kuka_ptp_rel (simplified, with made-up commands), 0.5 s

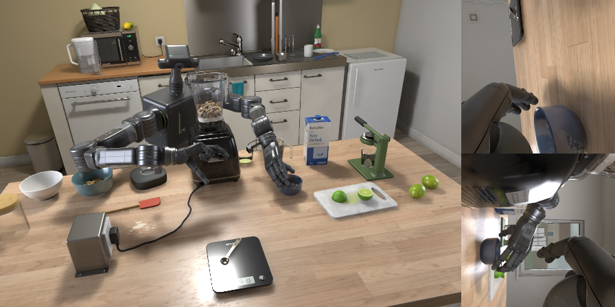R joints 98 86 -78 98 151 -40 -114, 553 -372 1048, 86 18 -48, 0 94 35, 96, tips 15 -12 123, 24 105 125, 6 107 125, -10 40 66, -21 39 60. L joints 101 -10 -84 43 64 -41 -34, 720 -171 952, 73 12 -67, -16 99 0, 96, tips 15 12 123, 22 -105 124, 4 -106 125, -13 -107 122, -28 -105 102. Torso joints 187. Camera 1213 -1174 1628, -53 72 -45, 82 57 -5

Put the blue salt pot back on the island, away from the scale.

L: PTP_REL {A1 -1.48, A2 -0.75, A3 0.01, A4 -2.15, A5 -0.05, A6 1.53, A7 -1.53}
